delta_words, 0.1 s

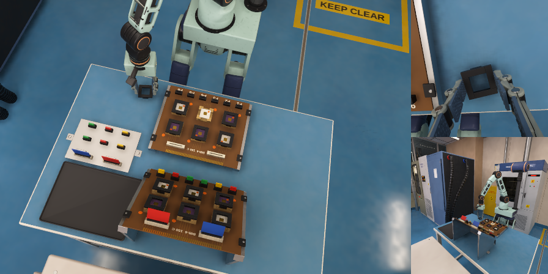R -144 1036 634, 0 100 -1, -100 0 1, 51. Base. Camera 1918, 7 91 40, 100 -7 0

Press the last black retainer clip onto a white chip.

R right 13 up 28 near 5 cw 1 close 9 B500500500
